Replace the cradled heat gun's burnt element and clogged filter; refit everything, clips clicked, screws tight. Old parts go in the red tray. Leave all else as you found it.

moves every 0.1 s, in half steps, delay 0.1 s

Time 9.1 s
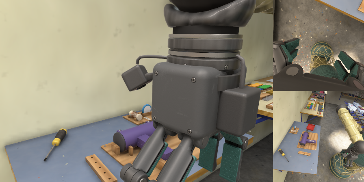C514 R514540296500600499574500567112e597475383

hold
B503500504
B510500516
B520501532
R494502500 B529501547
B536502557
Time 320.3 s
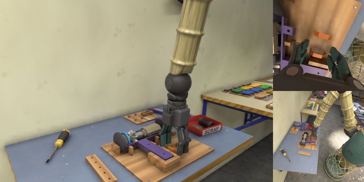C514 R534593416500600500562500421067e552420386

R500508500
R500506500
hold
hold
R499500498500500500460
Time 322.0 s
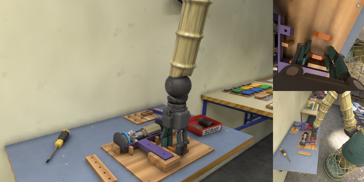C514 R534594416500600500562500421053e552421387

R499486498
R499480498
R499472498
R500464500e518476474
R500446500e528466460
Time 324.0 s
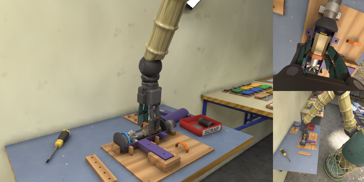C514 R512582442500600501562500422053e547423386

hold
hold
hold
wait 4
R501502497
R501506497
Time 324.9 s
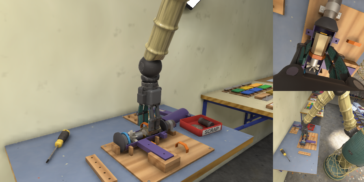C514 R512582442500600501562500422053e547423386

R501510497
R499510498498500501500
R499508498
R500508500
R500508500
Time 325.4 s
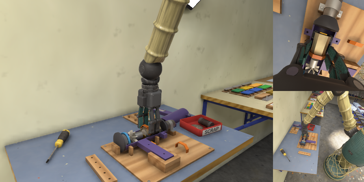C514 R512585442500600500562500422053e546425388

R499508498
R499508498
R500498500
hold
hold
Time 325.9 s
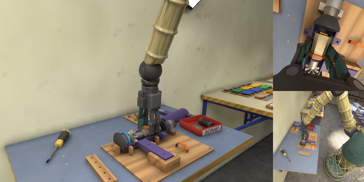C514 R512586442500600500562500422053e546425389

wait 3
R502500499
R502502499
R502506499
R501508497
R501512497
R502514499
R502518499
R502520499
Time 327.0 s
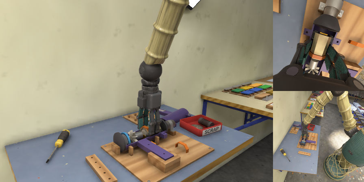C514 R512586442500600500562500422053e546425389

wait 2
R502522499
R502524499
R502526499
R502528499
hold
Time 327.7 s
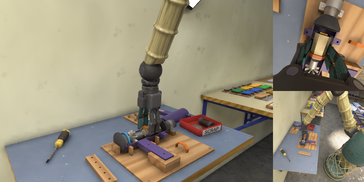C514 R512586442499600500563500422053e546426390

hold
R502514499
R502504499501500497510
R502500499501500497507
hold
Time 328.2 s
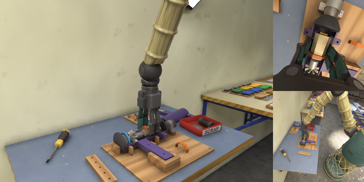C514 R512586442500600500563499422061e545425388

R499498498
hold
hold
hold
R499486498
R499474498
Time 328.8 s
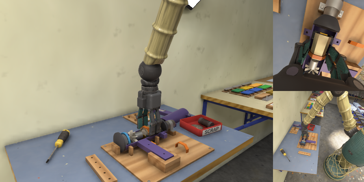C514 R512586442501600500563500422060e545425388

R501468497501502502500
R502472499
R500484500
hold
R500500500
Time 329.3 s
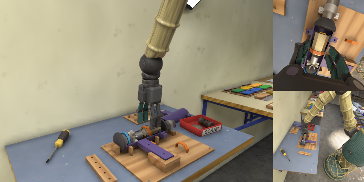C514 R512580441500600500562500421060e548422385

R500500500500500500460
R502500499500500500460
R500500500500500500460
R500500500500500500463
hold
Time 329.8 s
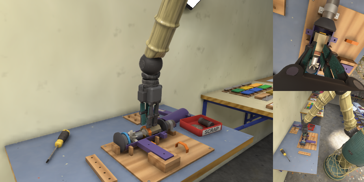C514 R512580442500600500562500421013e548422385

hold
hold
R499504498
R499508498
R500510500
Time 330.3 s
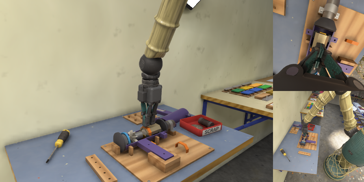C514 R512580441500600500562500421000e547422385

R500512500
R499512498
R499516498
R500522500
R500524500
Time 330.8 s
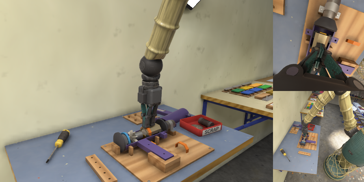C514 R512581442499600500562501421000e547423386

R500526500
hold
hold
R499530498
R499534498
hold
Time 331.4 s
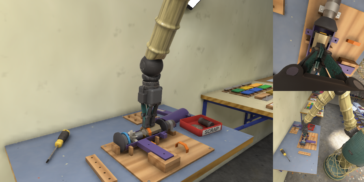C514 R512581442498600500562501421000e548423387

hold
R499538498
R499542498
hold
hold
R499546498
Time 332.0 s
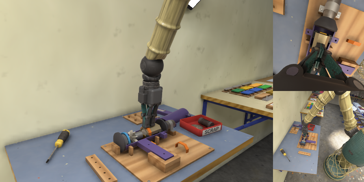C514 R512581442498600500562501421000e548423388

R499550498
hold
hold
R499528498
R499508498
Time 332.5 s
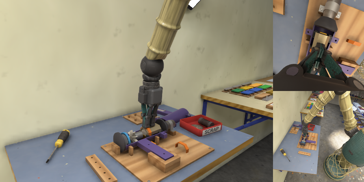C514 R512581442498600500562501421000e548423387

R499496498
R499486498
hold
R500494500
R500500500
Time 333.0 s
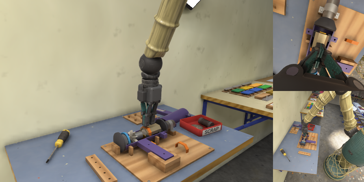C514 R512579441500600500562500421000e548422384

hold
hold
R500494500
R500486500e510494499
R500474500
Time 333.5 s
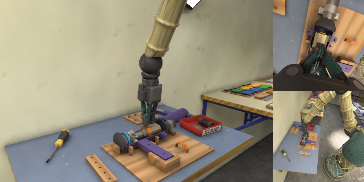C514 R512578442500600500562500421000e549421384

R504466494500500500516
R525476480
R549494463500498500538
R569514450
R581528441499500498521
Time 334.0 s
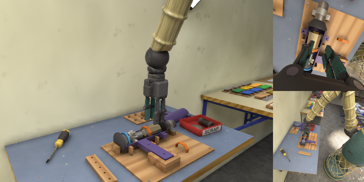C514 R521575435499600500563501422038e556415380

R582534439
R575532443500500500516
R558522456
R540516471
R518508485
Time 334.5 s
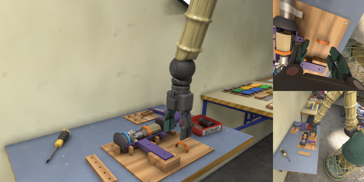C514 R539582422499600500562501422066e562413381

R502502495499500498500
hold
hold
hold
R502512499
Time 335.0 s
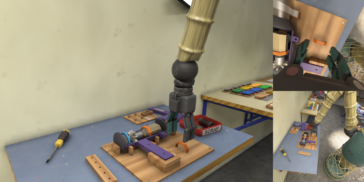C514 R539582421500600500562500422066e562413381

R501526497
R501542497500498500500
R500552500
R500542500
R499524498
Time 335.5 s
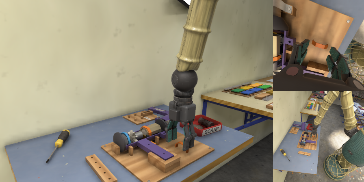C514 R540592421500600500563500422066e557419389

R501512497
R501508497
R500506500
hold
R499500498
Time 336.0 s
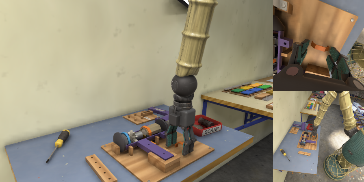C514 R540595421500600500563500422066e556421391

R499500498500500500460
R500500500500500500460
R500500500500500500460
R500500500500500500490
R499500498500500500490
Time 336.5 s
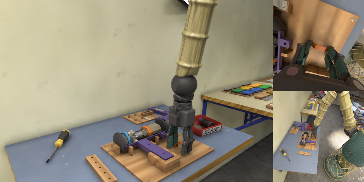C514 R540595421500600500563500422053e556421391

R499500498500500500490
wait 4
R500496500
R500492500
R500486500
R500480500
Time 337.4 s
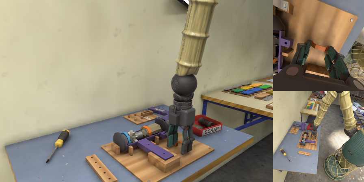C514 R540593421500600500563500422053e557420390

R499474498e515482482
R499466498e518476474
R500446500e522466456
R495430504e527460444
R481436518e518470455
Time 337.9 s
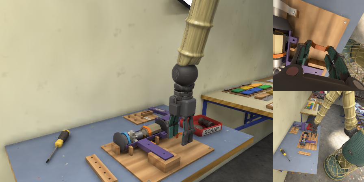C514 R539581422500600500563500422053e563412381

R465454538e500490477
R448478557e480510503
R437494567500502500500e467522520
R432500571e461530529
R434502570e464532530
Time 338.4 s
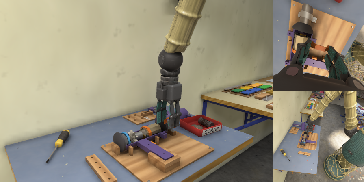C514 R525575436500600499562499422053e557415381

R446514558e467534533
R461528539e472534534
R480530520e482526528
R494524506e490516519
R501516497e495508510
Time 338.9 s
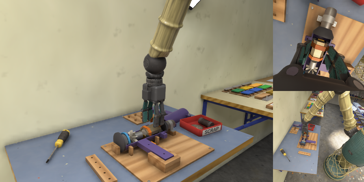C514 R516581446500600500563500422053e550422389

R501510497e498506507
R499506498e499504503
Re498502501
hold
hold
hold
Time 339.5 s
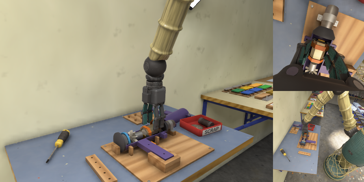C514 R516582446500600500562500422053e550423389

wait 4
R501502497
R501506496
R499508496
R499508498
R500508500
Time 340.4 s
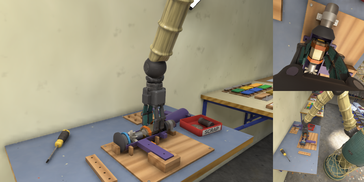C514 R517584445500600500562500422053e549424390

R500508500
R499508498
R499508498
R500508500
R500508500
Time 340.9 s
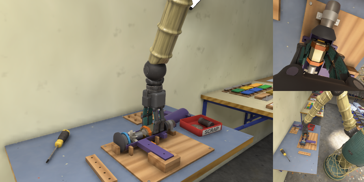C514 R517586445500600500562500422053e548425391

R500500500
hold
hold
hold
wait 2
R500500500502500499510
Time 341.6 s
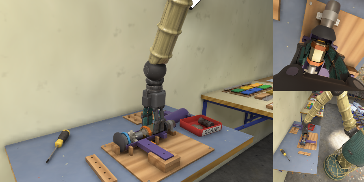C514 R517586445500600500562500422053e548425391

hold
hold
hold
hold
R499498498
hold
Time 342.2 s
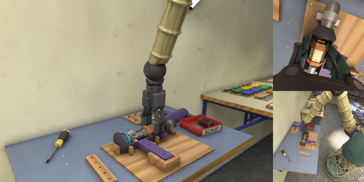C514 R517586445500600501562500422063e548425390

hold
hold
R500494500
R500486500
R501474497
R502464499500502500497
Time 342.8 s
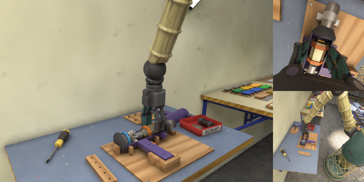C514 R517584445500600500562500422063e549424389

R503448508500506500500
R507438519500512500500
R517452547500526500500
R527478575500540500500
R532496595498548501500
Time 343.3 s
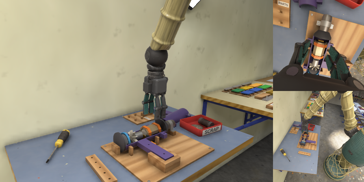C514 R519571452500600501550501414060e551420385

R533502599498552501500e490532542
R533498599500554500500e485534541
R534498596502554499496e481538541
R535498598502554499500e481540541
R535500598502554499500e481546543
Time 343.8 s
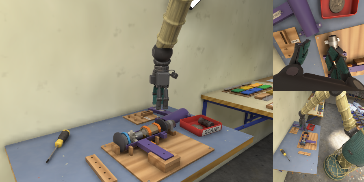C514 R528571479500600499504499400056e547430397

R535500598502554499500
R533500599502554499500
R533500597503552501500
R532502595503552501500
R532510588502548499500
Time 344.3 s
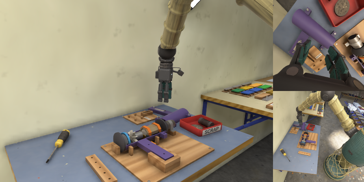C514 R537572506500600499455499411056e543444410

R527522575502542499500
R518546549502528499500
R508564523503512501500
R502560506
R499542498500500500500
